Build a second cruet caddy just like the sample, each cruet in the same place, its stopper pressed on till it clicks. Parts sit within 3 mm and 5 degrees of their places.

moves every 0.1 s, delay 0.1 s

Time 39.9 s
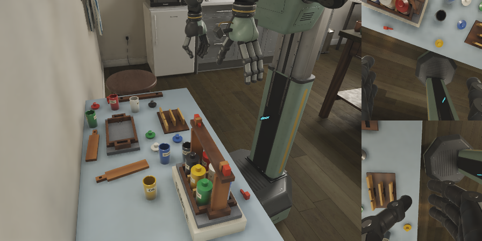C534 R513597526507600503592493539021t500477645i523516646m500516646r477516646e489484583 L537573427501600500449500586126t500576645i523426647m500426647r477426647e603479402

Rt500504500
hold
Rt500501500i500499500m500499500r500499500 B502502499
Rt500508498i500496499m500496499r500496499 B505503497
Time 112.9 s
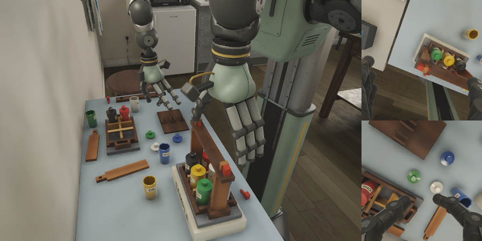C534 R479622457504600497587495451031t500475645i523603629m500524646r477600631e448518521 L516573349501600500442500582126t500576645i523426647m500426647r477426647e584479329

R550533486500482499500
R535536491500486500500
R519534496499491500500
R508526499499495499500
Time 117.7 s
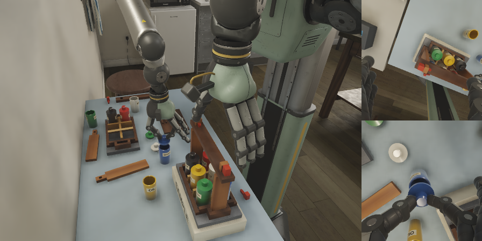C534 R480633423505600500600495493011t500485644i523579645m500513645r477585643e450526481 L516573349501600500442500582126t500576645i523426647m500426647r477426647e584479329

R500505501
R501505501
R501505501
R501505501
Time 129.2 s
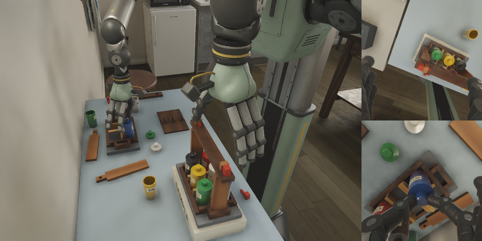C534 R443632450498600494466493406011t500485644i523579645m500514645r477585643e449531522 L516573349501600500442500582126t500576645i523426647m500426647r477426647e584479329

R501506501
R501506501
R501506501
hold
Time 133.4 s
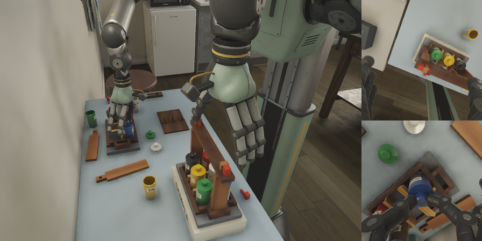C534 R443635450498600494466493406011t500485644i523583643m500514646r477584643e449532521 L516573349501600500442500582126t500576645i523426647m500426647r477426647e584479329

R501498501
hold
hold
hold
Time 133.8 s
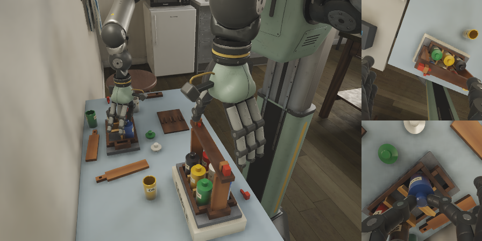C534 R443634450497600494466493406011t500485644i523579645m500514646r477584643e449532521 L516573349501600500442500582126t500576645i523426647m500426647r477426647e584479329

R501496500
R501492500
R501488501
R501485501
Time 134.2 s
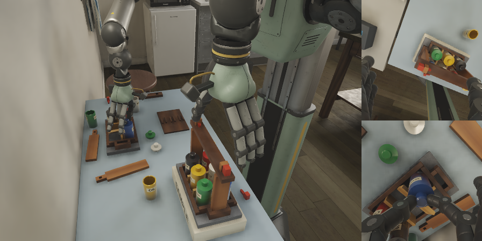C534 R443632450497600494466493406011t500485644i523579645m500514646r477584643e449531522 L516573349501600500442500582126t500576645i523426647m500426647r477426647e584479329

R501481501
R501478500
R501479500
R501480502
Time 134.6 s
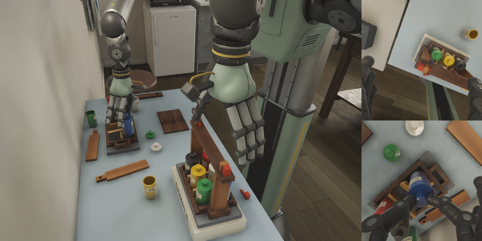C534 R443624450497600494466493406011t500485644i523579645m500514646r477584643e449527523 L516573349501600500442500582126t500576645i523426647m500426647r477426647e584479329

R505478511
R510477522e505482521
R516482536e510480533
R522490547e516491543
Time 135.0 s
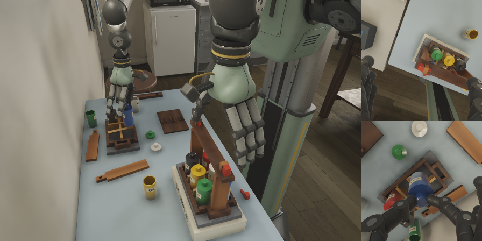C534 R446615456497600494466493406011t500485644i523579645m500514646r477584643e451521533 L516573349501600500442500582126t500576645i523426647m500426647r477426647e584479329

R524499553e521501550
R523507551
R520521544
R516534535
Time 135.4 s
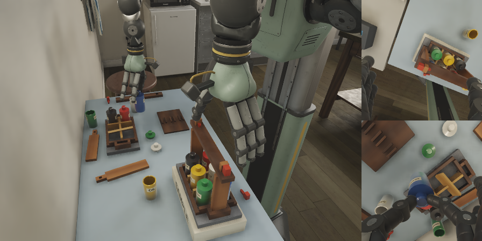C534 R456619480497600493466493406011t500485644i523579645m500514646r477584643e461523553 L516573350501600500442500582126t500576645i523426647m500426647r477426647e584479329

R510536521
R505532509
R503528502
R502522500
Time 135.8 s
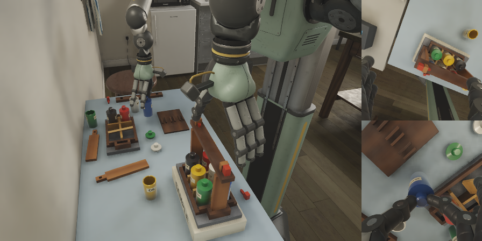C534 R459634486498600494466494406011t500485644i523579645m500514646r477584643e463529556 L516573349501600500442500581126t500576645i523426647m500426647r477426647e584479329

R501512501
R501503501
hold
hold
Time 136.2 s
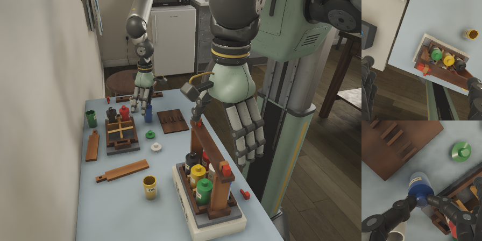C534 R459637486497600494466494406011t500485644i523579645m500514646r477584643e463530555 L516573350501600500442500582126t500576645i523426647m500426647r477426647e584479329

hold
hold
R501499499
hold
hold
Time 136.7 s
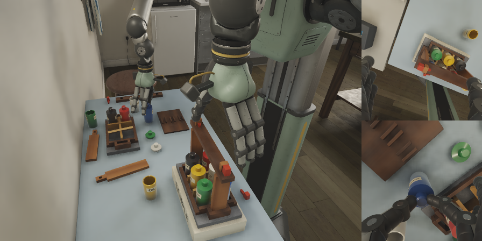C534 R459637486497600494466493406011t500485644i523579645m500514646r477584643e463530555 L516573350501600500442500582126t500576645i523426647m500426647r477426647e584479329

hold
R501500500
R501502501499500500500
R501504501
R502504501
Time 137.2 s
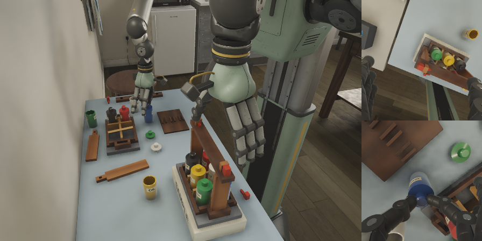C534 R459638486498600493466493406011t500485644i523579645m500514646r477584643e463531555 L516573349501600500442500582126t500576645i523426647m500426647r477426647e584479329

R502503501
R501501500
hold
hold
R501500500t500518492m500471485r500505497
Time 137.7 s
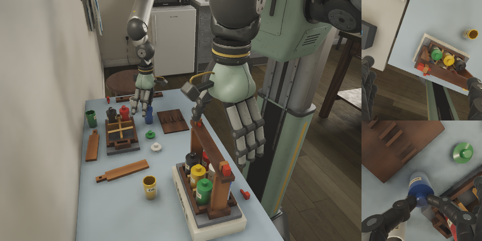C534 R459639486498600493466493406011t500485644i523579645m500514646r477584643e463531555 L516573350501600500442500582126t500576645i523426647m500426647r477426647e584479329

Rt500508497m500487495r500502499
Rt500499500m500500501r500499500
R500499500m500501500r500498501
hold
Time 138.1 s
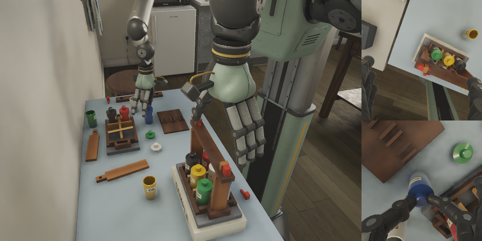C534 R459639486498600493466493406015t500483645i523579645m500515647r477583643e463531555 L516573350501600500442500582126t500576645i523426647m500426647r477426647e584479329

Rt500499500m500500499
Rt500498500i500504498m500502500r500504498
Rt500493500i500509495m500507500r500506496
Rt500490500i500513492m500508500r500511493
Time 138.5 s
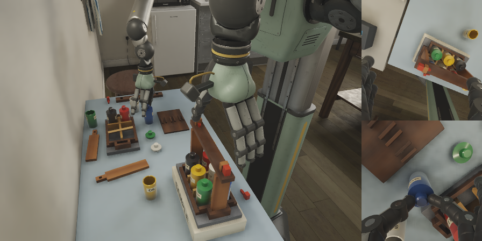C534 R459639486498600493466493406020t500481645i523583643m500518647r477587641e463531555 L516573350501600500442500582126t500576645i523426647m500426647r477426647e584479329

Rt500493500i500516489r500512491
Rt500497500i500513491m500503500
Ri500510492r500508493
Ri500506495
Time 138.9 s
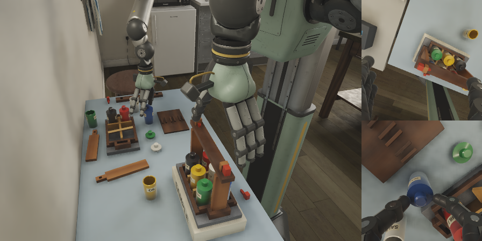C534 R459639486498600493466493406032t500474645i523599632m500524647r477598633e463531555 L516573350501600500442500582126t500576645i523426647m500426647r477426647e584479329

Rr500504497
hold
Rr500501499
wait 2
R501493500
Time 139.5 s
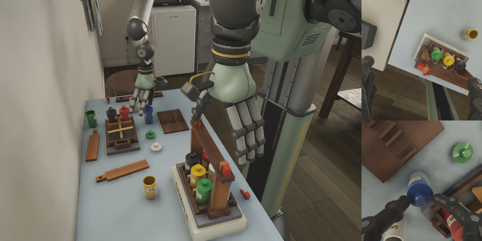C534 R459639486498600493466493406032t500474645i523602630m500524647r477602629e463531555 L516573350501600500442500582126t500576645i523426647m500426647r477426647e584479329

R501485500
R498478495502491501500
R494475490506479502500t500499500m500501500
R489479483509469502500t500496500m500505500
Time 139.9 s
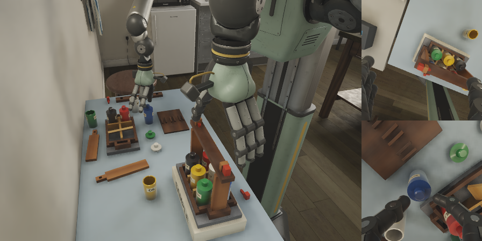C534 R458631484497600496480496402032t500474645i523602630m500524647r477602629e461529553 L516572350501600500442500582126t500576645i523426647m500426647r477426647e584479329

R486487479511463501500t500492500m500508500e472489450
R485493477513460500500t500490500m500510500e471483442
R486495479513461499500t500488500m500511500e477483441
R487497480513461496500t500488500m500512500e482481439
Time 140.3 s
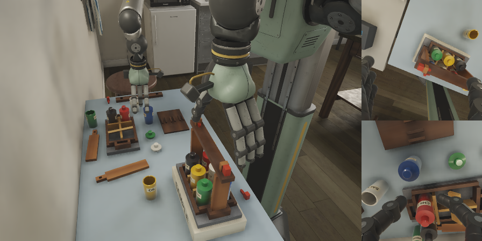C534 R452627476495599510530511405048t500467645i523602630m500532647r477602629e450522530 L515573349501600500442500582126t500576645i523426647m500426647r477426647e584479329

R487498482513461495500t500487500m500512500e488484440
R486496481513461494500t500487500m500512500e492489445
R488497481513462492500t500487500m500512500e497487441
R487498480514462490500t500487500m500512500e500486440
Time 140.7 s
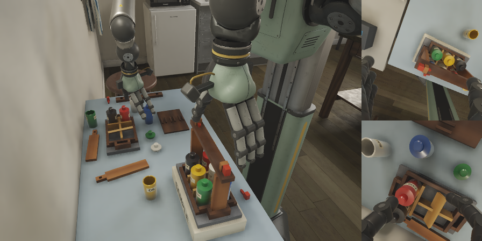C534 R446626468493596526578522441076t500453645i523602630m500546647r477602629e447516506 L516572349500600500442500582126t500576645i523426647m500426647r477426647e584479329

R485498480514462489500t500487500m500512499e505492440
R486499479514463487500t500490500m500512499
R486501479514463486500t500491500e512501443
R487507482512468486500e514505448
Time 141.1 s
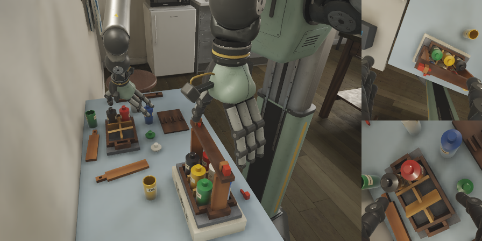C534 R439626458490590543600509504106t500439645i523602630m500562646r477602629e450514482 L516573349501600500442500582126t500576645i523426647m500426647r477426647e584479329

R489515485511473487500
R494518492507483492500
R498515497
R500509502
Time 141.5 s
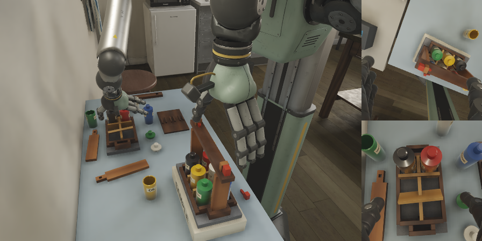C534 R435632453489586550595494530111t500435645i523602630m500563646r477602629e455520468 L516573349501600500442500582126t500576645i523426647m500426647r477426647e584479329

hold
hold
hold
hold
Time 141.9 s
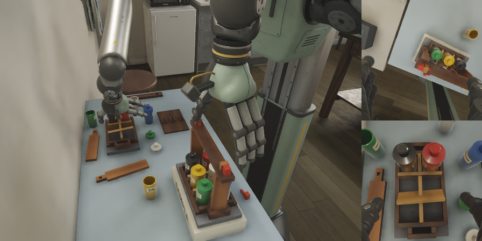C534 R435634454489586550595495530111t500435645i523602630m500563646r477602629e455520468 L516573349500600500442500582126t500576645i523426647m500426647r477426647e584479329

hold
hold
R500499503
hold
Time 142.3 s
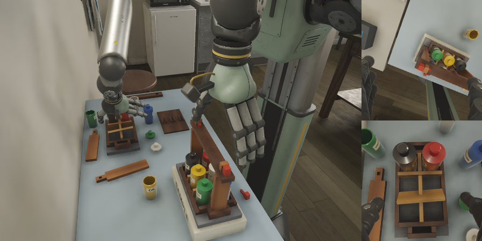C534 R435634454489586550595495530111t500435645i523602630m500563646r477602629e455520468 L516573349501600500442500582126t500576645i523426647m500426647r477426647e584479329

hold
R501500501
hold
R501504500
R501516500501500500500
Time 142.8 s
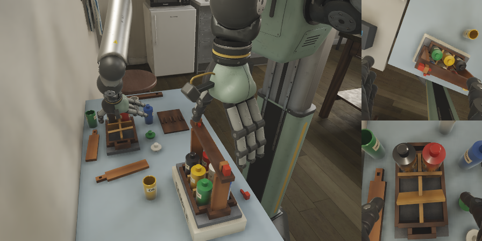C534 R435635454489586550595495530111t500435645i523602630m500563646r477602629e455521468 L516573349501600500442500582126t500576645i523426647m500426647r477426647e584479329

R501525500502500499500
R501526500
R501522500t500504500m500496500
R501516501t500507500m500493500
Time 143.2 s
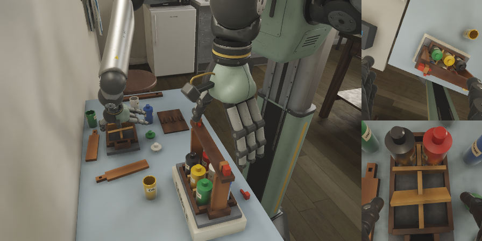C534 R435645453490585552595493529110t500435645i523602630m500563646r477602629e457530464 L516573349501600500442500582126t500576645i523426647m500426647r477426647e584479329

R501510501t500510500m500490500
R501503501t500509500m500494500
Rt500507500m500494500
Rt500502501i500499501m500487501r500499501
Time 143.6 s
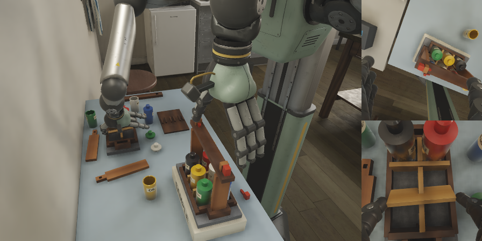C534 R435648453490585551595494530096t500442645i523602630m500556646r477602629e458532463 L516573349500600500442500582126t500576645i523426647m500426647r477426647e584479329

Rt500512502i500494505m500472500r500496504
Rt500523501m500459496r500494505
R500500502t500525501i500494505m500462496r500494505
Rt500529499i500494505m500460494r500494505
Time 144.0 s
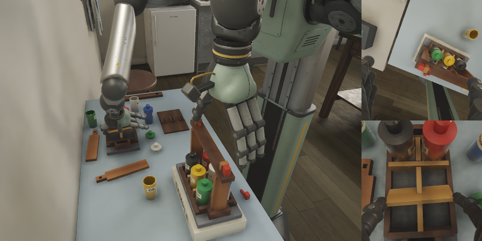C534 R436648453490585551595494530093t500441645i523596635m500552647r477597634e458532463 L516573349500600500442500582126t500576645i523426647m500426647r477426647e584479329

Ri500493505m500462494r500494505
R500496502t500526500i500493505m500463495r500493505
R500485502t500524500i500494504m500464496
R500477502496500499500t500522500i500494503m500466496
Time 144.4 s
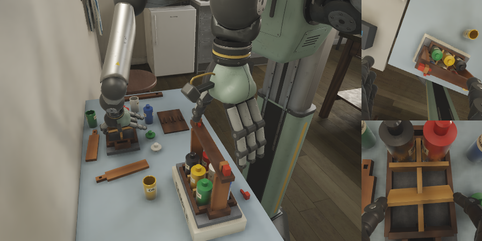C534 R435645453490585552595493530093t500442645i523589640m500552647r477590639e457530464 L516573349501600500442500582126t500576645i523426647m500426647r477426647e584479329

R500476503486501497500t500521500m500468497r500496502
R500481505477502495500t500520500i500496502m500469497r500496503e475474570
R499487506472502494500i500495503m500471497r500495503e479485585
R499492506471502493500t500519501i500494503e488491585
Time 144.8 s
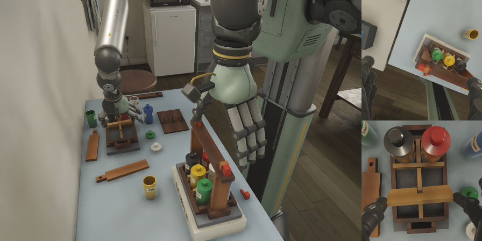C534 R435637454496597525595496530093t500442645i523583643m500552647r477586642e448519491 L516573349500600500442500582126t500576645i523426647m500426647r477426647e584479329

R500497506470503492500i500496502m500472498r500501499e497504588
R499500506468503492500t500518501m500473498r500500499e507517590
R499506507475502494500t500519501i500498501m500472498r500499500e510520566
R499510505t500526500m500463495r500497502
